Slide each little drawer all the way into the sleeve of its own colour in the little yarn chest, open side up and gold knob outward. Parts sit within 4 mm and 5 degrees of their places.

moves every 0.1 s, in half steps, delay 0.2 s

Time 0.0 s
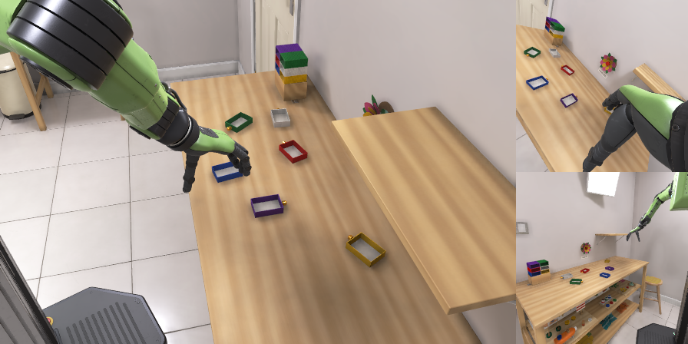C541 R477652417500600500583500555096t515488623i521606624m504606625r487607622e454551352

hold
Rm500498500
Ri498500500m500481499r500489501
Ri496500500m500456485r500458494
Ri495500500m502445462r502437467
Rm502460457r503451448
Ri498500500m502484470r502479458
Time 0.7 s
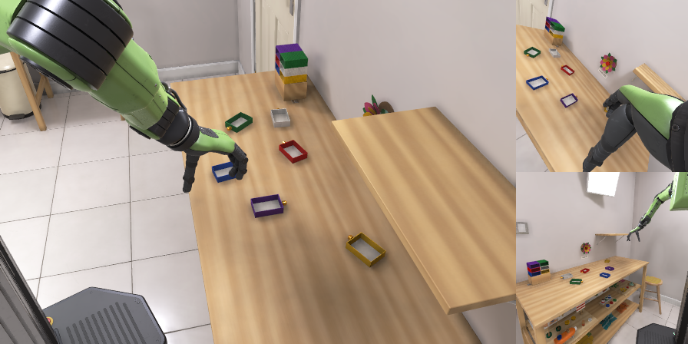C541 R477652417500600500583500555080t515488623i517606624m504560608r488561613e454551352

Rm501496488r501497480
Rm500499494r500499493
Rt500501500i500499500m500500495r500500495
R504508486501506498500t500509501i500491501
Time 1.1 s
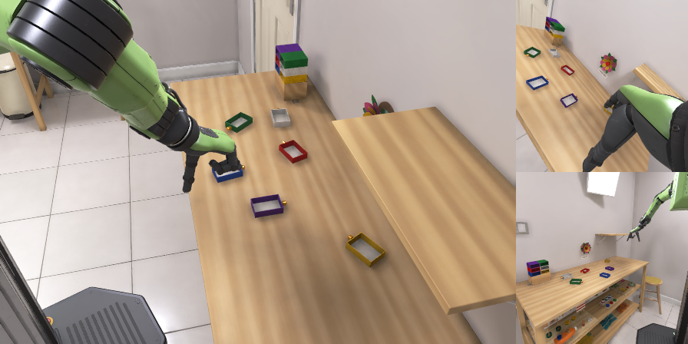C541 R477652417500600500583500555072t515488623i515605624m506543578r490540570e454551352

R508522463503516495500t500514501i500488501
R509532436502530489500t500508501i500492501
R512538417496542486500t500506500i500494500
R513540410488550484500t500504501i500494501
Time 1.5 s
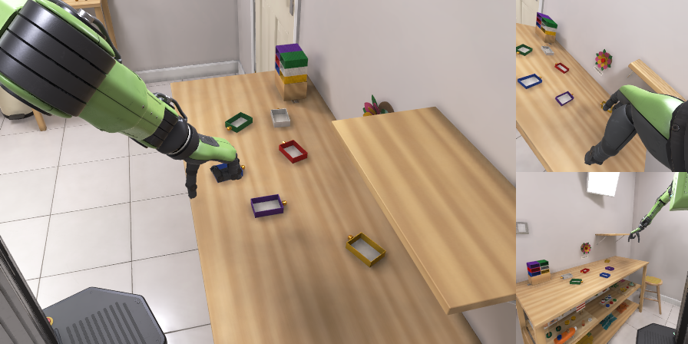C541 R478656410504600501589496545054t515500624i515594625m506544574r490540566e444560343

R516532412480554483500t500502500i500498500
R517520415472556488500t500501500
R519504416467558493500
R518490413464558495500
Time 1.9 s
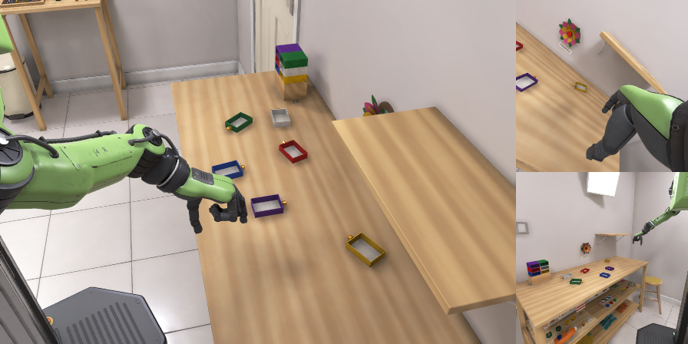C541 R482663390512598485599489509049t515502625i516590625m506544574r490540566e422585335

R512476408463556497500
R507468405464556498500
R504462403463554499500
R500460409465550500500
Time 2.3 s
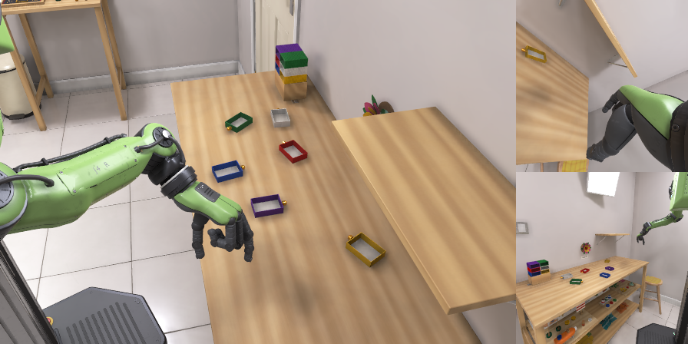C541 R483660370502590457594485471049t515503625i515591625m506544574r490540566e418596339

R498464427470538499500
R499474451479526500500
R499484474
R501492491
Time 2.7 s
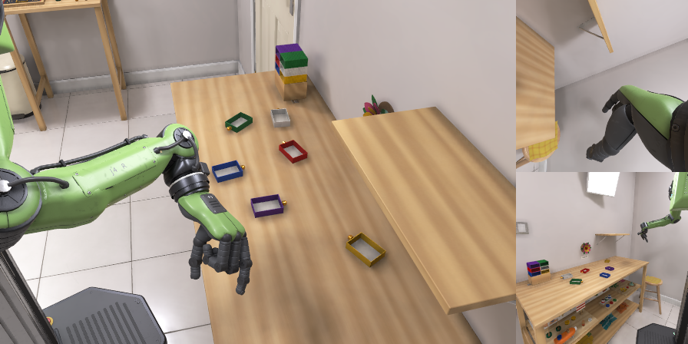C541 R482654354486580442583477449049t515503625i515591625m506544574r490540566e421598341

R501496498498500499500
hold
B500500501
B499500507
B498500516
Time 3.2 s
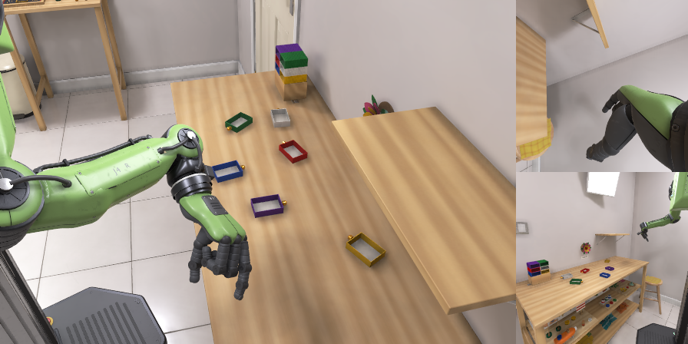C541 R482653353485579441582476448049t515503625i515591625m506544574r490540566e422598341

B497500527
B496500537
R501498503 B495500546
B495500553
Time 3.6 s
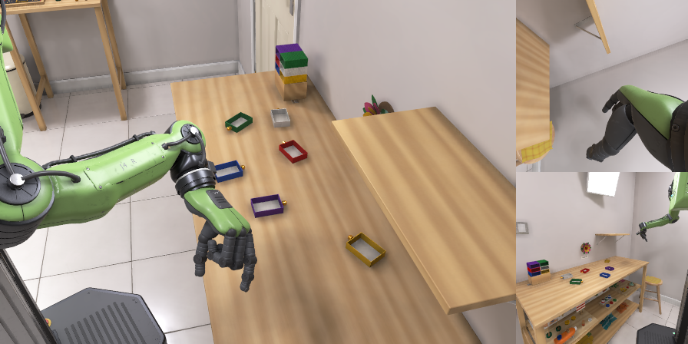C541 R486653360489579440585476453049t515503625i515591625m506544574r490540566e427598346

B494500560
B493500567
B492499572
R499500502 B492499576
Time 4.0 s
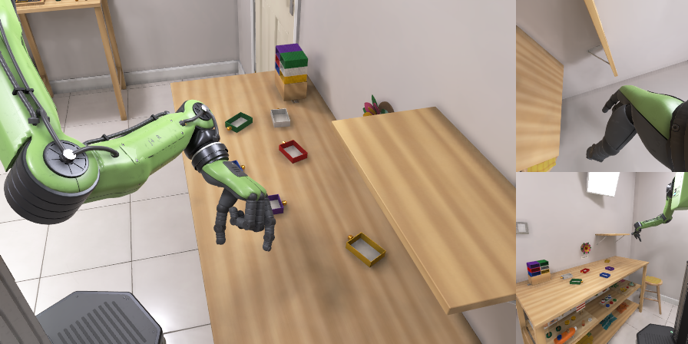C541 R495653381499579439591476467049t515503625i515591625m506544574r490540566e440598358

B491499579
B491499581
B491499583
B491499583
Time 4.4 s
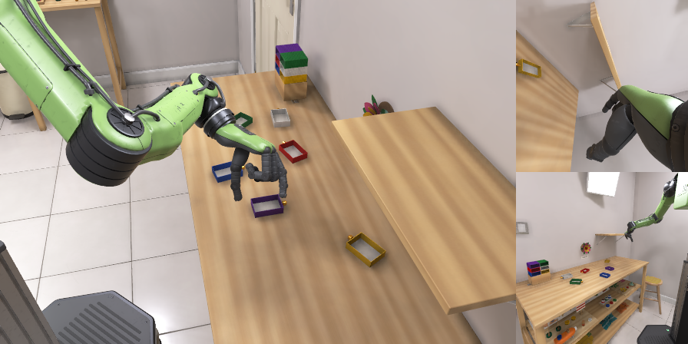C541 R500653413513579440596476489049t515503625i515591625m506544574r490540566e452598378

B491499581
B492499578
B492499574
B493499569
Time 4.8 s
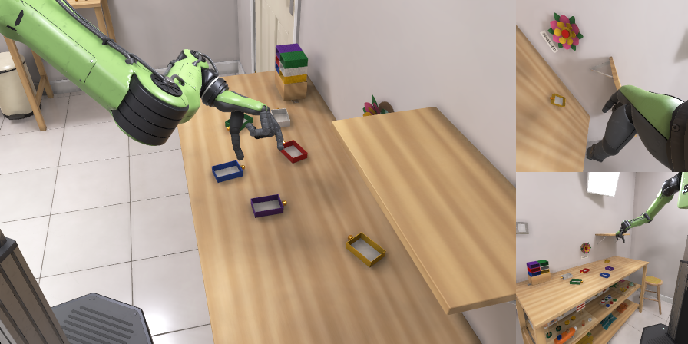C541 R498653447527579445596476513049t515503625i515591625m506544574r490540566e460598401

B493499563
B494499556
B495499548
B496500540
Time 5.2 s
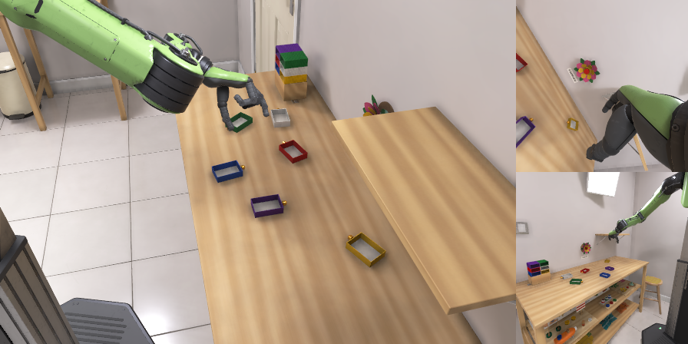C541 R491653474537579452592476532049t515503625i515591625m506544574r490540566e463598421

R500500500 B497500532
B498500522
R501500498 B499500512
hold
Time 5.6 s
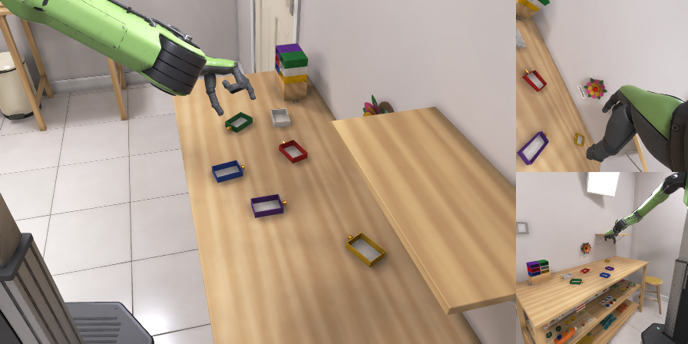C541 R484652488543579456588476542049t515503625i515591625m506544574r490540566e462598431

hold
hold
hold
hold
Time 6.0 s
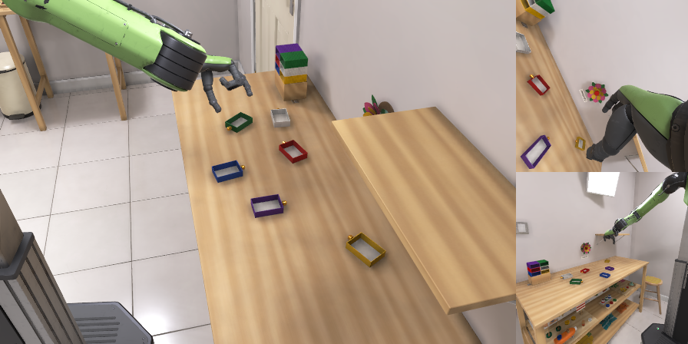C541 R484653489543579457587476543049t515503625i515591625m506544574r490540566e462597431

R500504500
R500514500e500514500
R498524499e500526500
R497534501e500538500
R499544502e500542500
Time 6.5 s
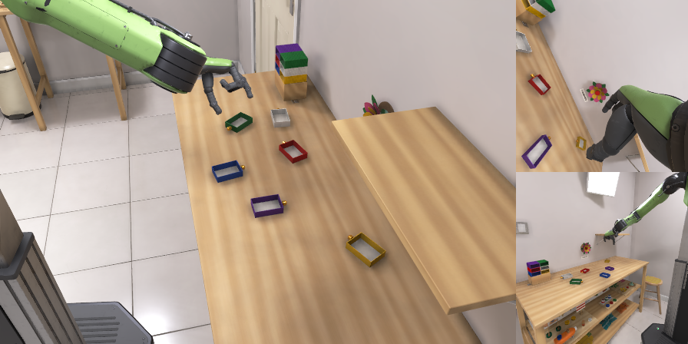C541 R484655489543579457587476543049t515503625i515591625m506544574r490540566e462600431

R499552502e498548499
R500556500e497550498
R499554502e498548499
R497548501e498546499
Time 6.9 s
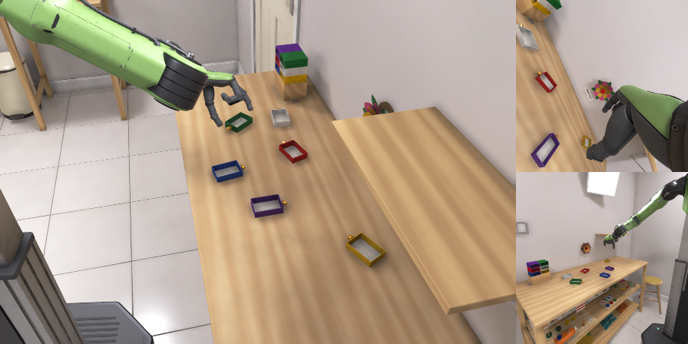C541 R484666489543579457587477543049t515503625i515591625m506544574r490540566e462610431

R497546501e500546500
R499546502e500546500
R499546502e500546500
R499546502e500546500
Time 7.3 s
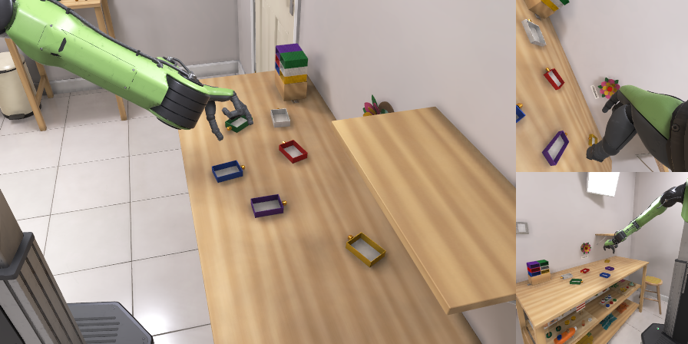C541 R484676489542580457587477543049t515503625i515591625m506544574r490540566e462620431

R497548501e498546499
R497548501e498546499
R497548501e498546499
R499548502e500546500
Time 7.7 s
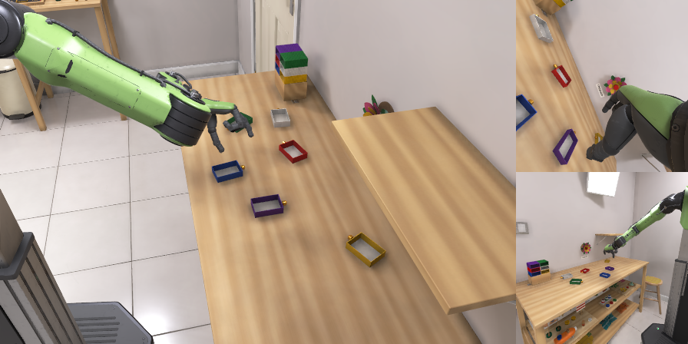C541 R484686489542580457587477543049t515503625i515591625m506544574r490540566e462630431

R499548502e500546500
R499546502e500546500
R499544502e500544500
R497544501e500544500
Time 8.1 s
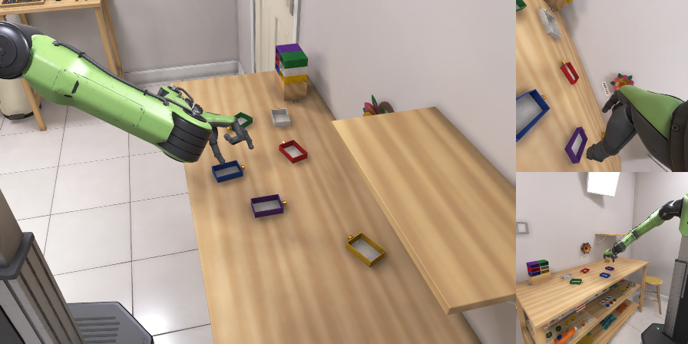C541 R484696489542580457587477543049t515503625i515591625m506544574r490540566e462640431

R497542501e500544500
R499534502e502540501
R500522500e502526501
R500510500
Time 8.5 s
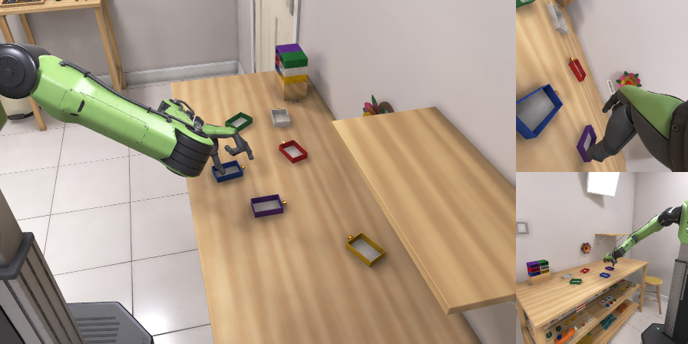C541 R484705489543579457587476543049t515503625i515591625m506544574r490540566e462650431

hold
hold
hold
R521504487496498495500
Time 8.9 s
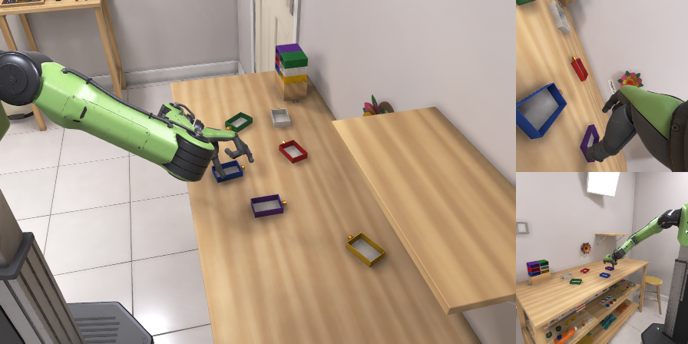C541 R484706489543579457587476543049t515503625i515591625m506544574r490540566e462651431

R547508472490496489500
R571512458486492485500
R588514449484490484500
R597512445482488483500
